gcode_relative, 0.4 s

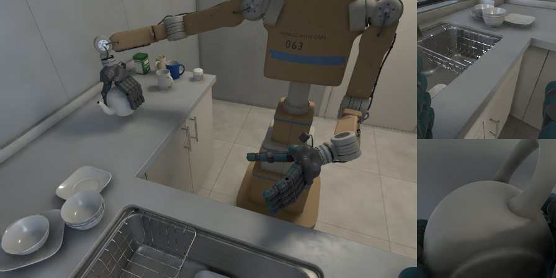R 380 -775 94, 11 18 -98, -16 97 16, 141, tips 0 -90 182, 43 78 184, 14 78 184, -14 78 184, -43 77 184. L 654 -42 120, 50 -81 -30, -85 -53 1, 156, tips 0 97 180, 43 -93 183, 14 -93 183, -14 -93 183, -43 -93 183. Camera 1226 23 738, -71 -30 -63, -37 93 -4

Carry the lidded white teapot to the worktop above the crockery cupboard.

T1 G91 G1 X-48.9 Y-17.9 Z-19.4 A0.4 B-0.1 C1.0 S126.4
T2 G91 G1 X0.0 Y-0.1 Z0.0 A0.0 B0.0 C0.0 S155.9
